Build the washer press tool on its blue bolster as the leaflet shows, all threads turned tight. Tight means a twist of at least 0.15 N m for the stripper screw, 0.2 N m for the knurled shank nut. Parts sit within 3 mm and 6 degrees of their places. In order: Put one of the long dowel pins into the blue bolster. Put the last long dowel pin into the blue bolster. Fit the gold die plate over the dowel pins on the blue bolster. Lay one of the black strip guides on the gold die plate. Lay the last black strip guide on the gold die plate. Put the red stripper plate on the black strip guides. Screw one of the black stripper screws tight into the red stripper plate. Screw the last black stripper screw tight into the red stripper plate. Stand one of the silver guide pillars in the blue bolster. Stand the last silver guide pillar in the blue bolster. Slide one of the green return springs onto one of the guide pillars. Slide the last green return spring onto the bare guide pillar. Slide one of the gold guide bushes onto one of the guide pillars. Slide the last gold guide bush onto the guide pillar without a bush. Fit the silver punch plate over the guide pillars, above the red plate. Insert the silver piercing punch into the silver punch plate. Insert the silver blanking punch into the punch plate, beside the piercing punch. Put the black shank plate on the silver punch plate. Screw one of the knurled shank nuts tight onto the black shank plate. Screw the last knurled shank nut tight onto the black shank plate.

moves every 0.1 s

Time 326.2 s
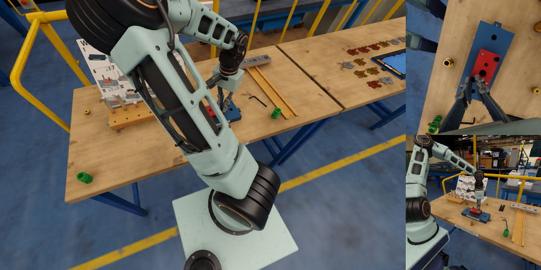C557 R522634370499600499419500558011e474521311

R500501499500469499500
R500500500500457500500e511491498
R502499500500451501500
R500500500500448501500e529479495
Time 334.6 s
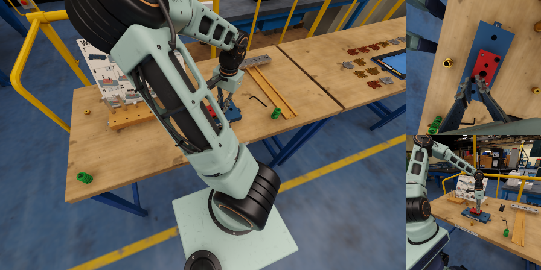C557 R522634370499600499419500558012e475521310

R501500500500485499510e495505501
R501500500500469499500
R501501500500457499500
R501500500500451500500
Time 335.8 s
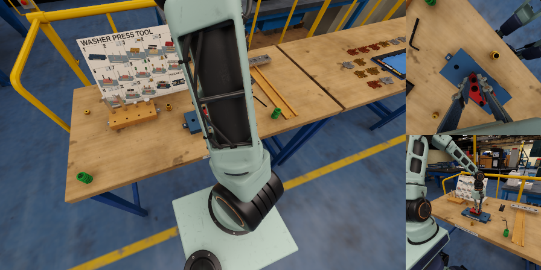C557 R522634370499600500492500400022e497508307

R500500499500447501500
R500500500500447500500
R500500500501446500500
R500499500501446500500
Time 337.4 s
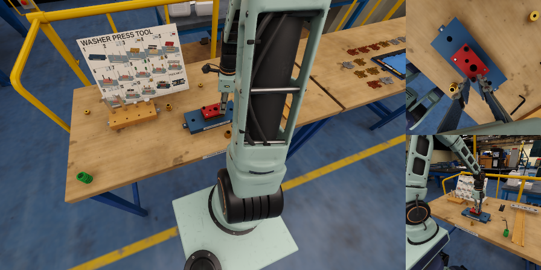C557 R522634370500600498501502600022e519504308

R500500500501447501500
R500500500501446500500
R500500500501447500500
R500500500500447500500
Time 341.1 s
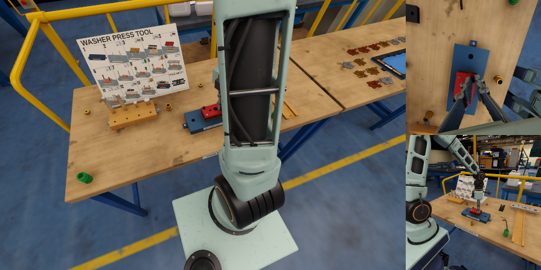C557 R522634370500600499565499424011e510505307

R500500499500553500500
R500500499500553500500
R500500500500553500500e483504502
R500500500500553500500
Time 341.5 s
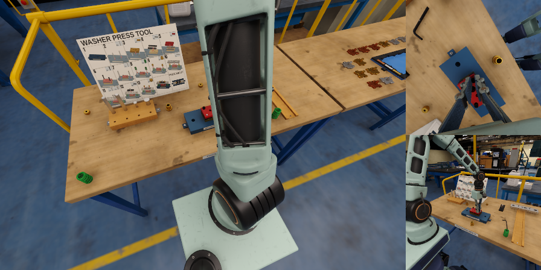C557 R522635370499600499491499400011e504506307

R500501500500554499500
R500501500500553499500
R500501501500553500500
R500501501500553500500
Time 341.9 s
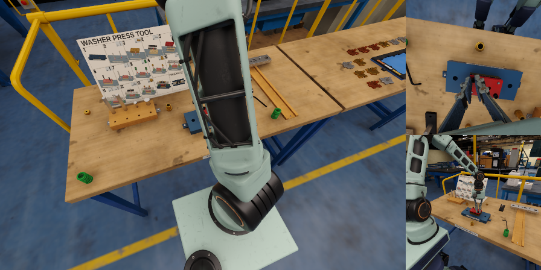C557 R522635370500600499421499438011e496508308

R500501501500553499500
R501501501500554499500
R501501501500552499500
R501501501500551499500e466520505
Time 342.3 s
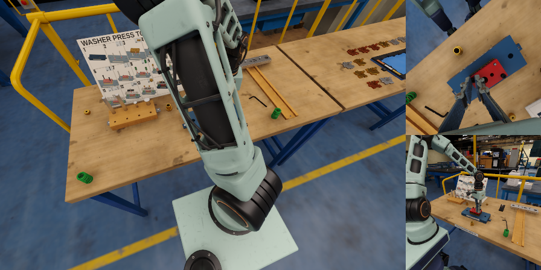C557 R522635370500600499401500513011e488512309

R501501501500542499500e459527506
R501501501500530499500e465525506
R501501501500516499500
hold
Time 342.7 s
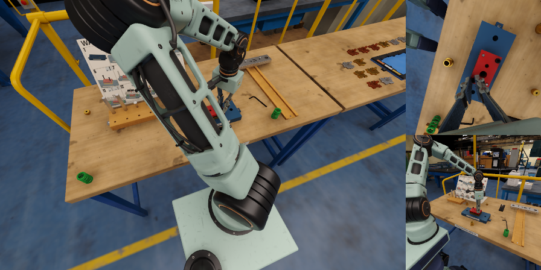C557 R522635370500600499418500557011e475521310

hold
R502501501500485499511e495505501
R502501501500469499500
R501501500500457500500e512491498
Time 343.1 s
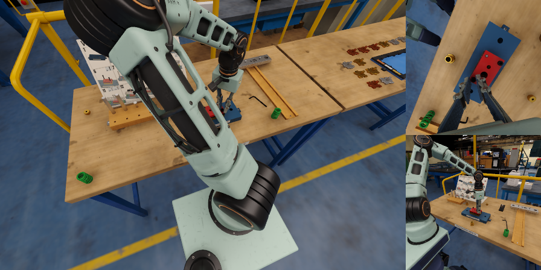C557 R522635370501600500408501539022e475521310

R501500499500450500500
R500500499500447500500e529480495
R500500500500447500500
R500499501500447500500
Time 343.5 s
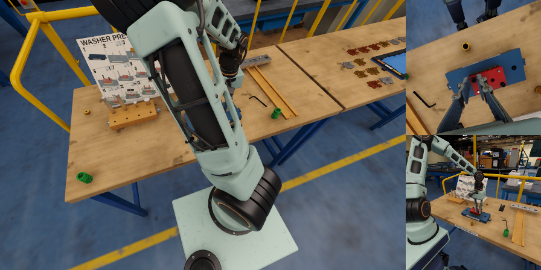C557 R522635370500600500407500464022e485513309

R499500500500446500500
R500500500501447500500
R500500500500447501500
R500499500500447500500
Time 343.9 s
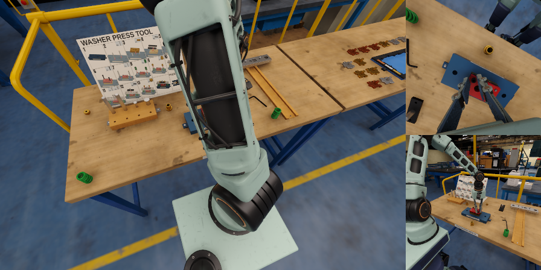C557 R522635370500600500462500407022e495509308

R500500500500447500500
R500500499500447500500
R500500500500448500500
R500500500500447500500
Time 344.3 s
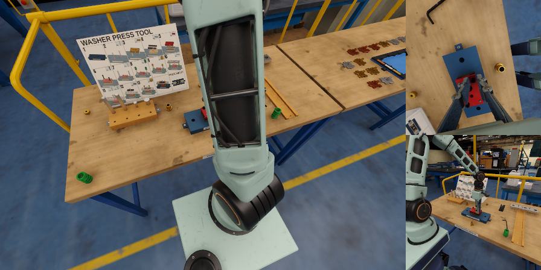C557 R522635370500600499541500409022e503506307

R500499500500447501500
R500500500500447501500
R500500500500447500500
R500500500500447500500
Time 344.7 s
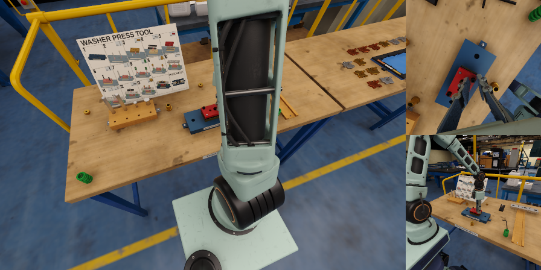C557 R522635370499600499594500466022e509505307

R500500500500447500500
R500500500500446500500
R500500500500446500500
R500500500500447500500
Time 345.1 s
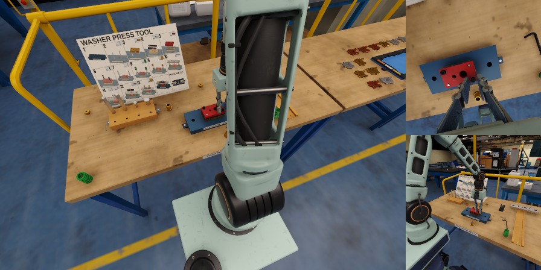C557 R522635370500600498590501544022e514504308

R500500500501448500500e506499499
R500500500501447500500
R500500500500446500500
R500500500499447500500
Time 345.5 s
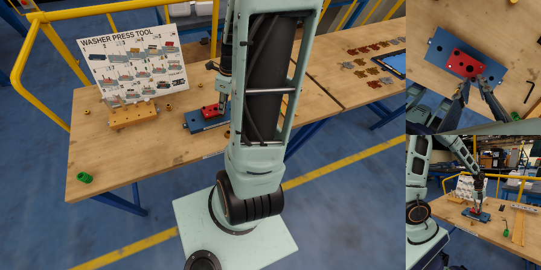C557 R522635370500600499531501595022e517504307

R500500500500446500500
R500500500500446500500
R500500499500447500500
R500500500500447500500
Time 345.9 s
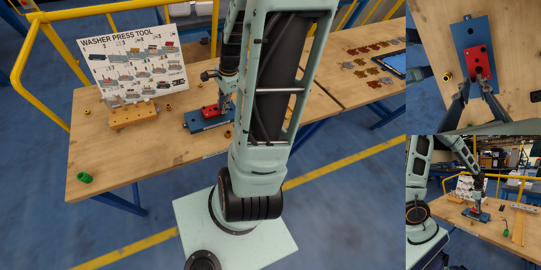C557 R522635370501600499452501588022e521504307

R500500500500447500500
R500500500500448500500
R500500500500450501485
R500500500500460501500
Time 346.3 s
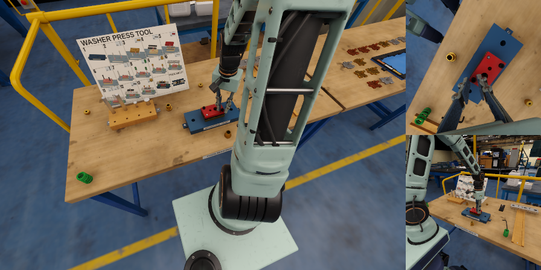C557 R522635370501600499404501529021e525504307

R500500499500471500500
R500500499500483500500e510500499
R501500499500493500500
hold
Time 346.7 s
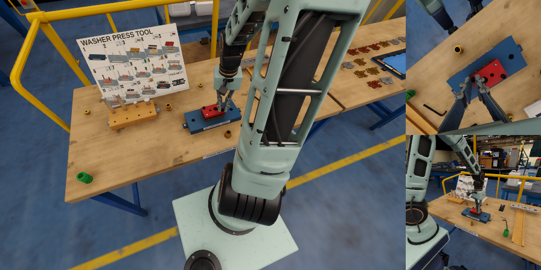C557 R521635370500600500400500500012e528504307

hold
R501500499500515500500
R501500499500531500500
R501500499500543500500
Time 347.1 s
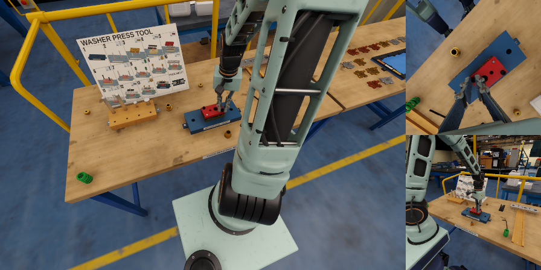C557 R521635370500600500402500521012e527504307

R501500499500550500500
R501500499500555500500
R501500499500555500500
R501500499500554500500
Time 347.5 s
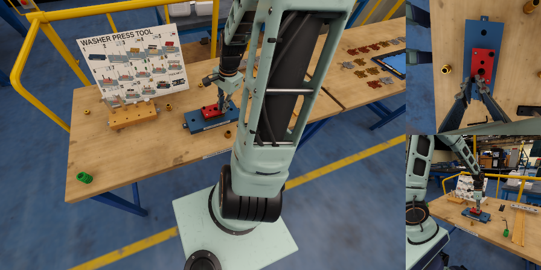C557 R521635370501600500443500582012e524504307

R501500499500555501500
R501500499500555501500
R500500499500555500500
R500500499500555500500
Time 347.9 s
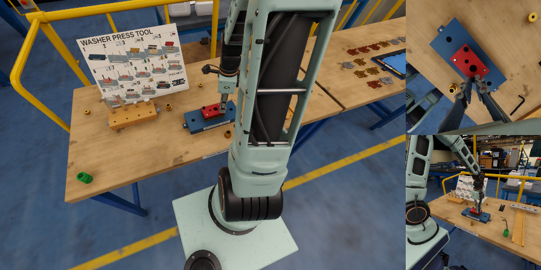C557 R521635370500600500521500598012e520504307

R500500499500554500500
R500500500500555500500
R500500500499555500500
R500500500500554500500
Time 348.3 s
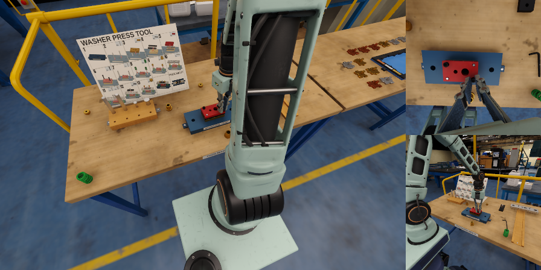C557 R521635370500600500585500552012e517504307

R500500499500554500500
R501500499500554501500
R500500500500553501500
R500500500500554500500
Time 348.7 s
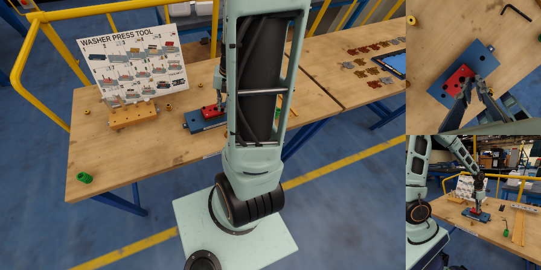C557 R521635370500600500597500474012e513504307

R500500500500553500500
R500500500500554500500e486502501
R500500499500554500500
R500500499500552500500
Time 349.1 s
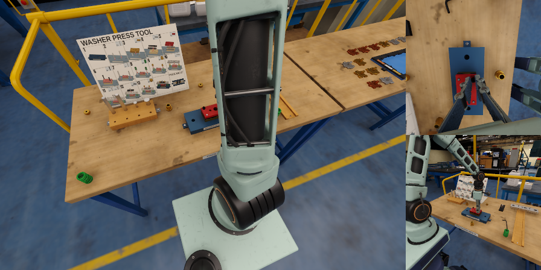C557 R521635370500600500549500413012e507505307

R500500499500553500500
R500500499500554500500
R500500499500553500500
R500501499500553500500
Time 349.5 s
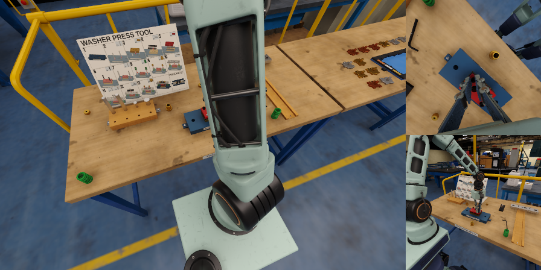C557 R521635370500600500470500404012e502507307

R500501499500553500500
R500501499500553500500
R500501499500553500500e478509501
R500501499500554500500
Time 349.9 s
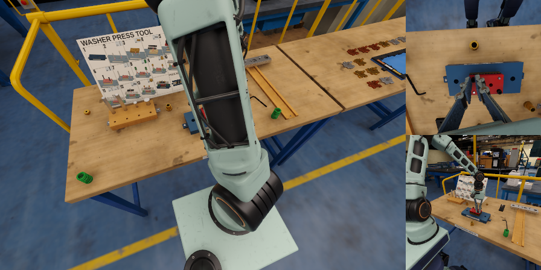C557 R521635370500600500410500456012e494509308

R500501499500552500500
R500501499500552500500
R500501499499551500500e470517505
R500501499499542500500e465523506
